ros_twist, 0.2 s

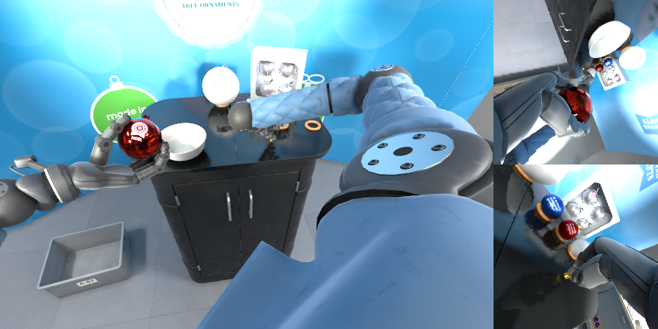R 388 -629 990, -24 -35 -91, 31 -91 27, 0, tips 15 42 123, 24 50 124, 6 44 67, -13 40 59. L 466 -255 1186, -5 -87 49, 30 45 84, 67, tips 17 -7 123, 28 -90 124, 6 -91 124, -16 -84 121. Head -54 44. Camera 81 -69 1471, 42 -58 -70, -81 -59 0

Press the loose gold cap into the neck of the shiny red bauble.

right_twist: {linear: {x: 0.000, y: 0.010, z: 0.134}, angular: {x: -0.01, y: 0.02, z: 0.11}}
right_gripper: {position: 0.000}
right_thumb: {thumb_x: 0.006, thumb_y: 0.001, thumb_z: -0.003}
right_index: {index_x: 0.000, index_y: 0.000, index_z: 0.000}
right_middle: {middle_x: 0.000, middle_y: 0.000, middle_z: -0.008}
right_ring: {ring_x: 0.000, ring_y: 0.003, ring_z: -0.005}
left_twist: {linear: {x: 0.000, y: 0.000, z: 0.000}, angular: {x: 0.00, y: 0.00, z: 0.00}}
left_gripper: {position: 0.052}
left_thumb: {thumb_x: 0.000, thumb_y: 0.000, thumb_z: 0.000}
left_index: {index_x: 0.000, index_y: 0.000, index_z: 0.000}
left_middle: {middle_x: 0.000, middle_y: 0.000, middle_z: 0.000}
left_ring: {ring_x: 0.000, ring_y: 0.000, ring_z: 0.000}
head: {pan: 0.00, tilt: 0.00}
